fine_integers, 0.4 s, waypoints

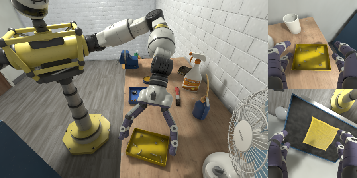R 449 -754 312, 0 0 -100, 0 100 0, 202, tips 29 -117 235, 29 116 235, -29 116 235, -29 -116 235. L 912 304 65, 52 -53 -67, -71 -70 0, 185, tips 29 106 235, 29 -104 236, -29 -104 236, -29 105 236. Camera 1157 133 573, -71 34 -61, 46 89 -3
44879,-75385,31197,17,31413,-9,20170,2947,-11659,23465,2948,11636,23472,-2948,11636,23472,-2948,-11635,23473,91197,30415,6517,24143,-10132,10709,18476,2948,10612,23548,2948,-10425,23582,-2948,-10423,23582,-2948,10461,23586

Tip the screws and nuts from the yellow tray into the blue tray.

44893,-75407,31199,18,31405,-8,20170,2947,-11659,23466,2948,11635,23473,-2948,11635,23473,-2948,-11634,23473,91435,30445,5618,24183,-10022,10727,18017,2948,10563,23456,2948,-10605,23484,-2948,-10604,23484,-2948,10588,23489
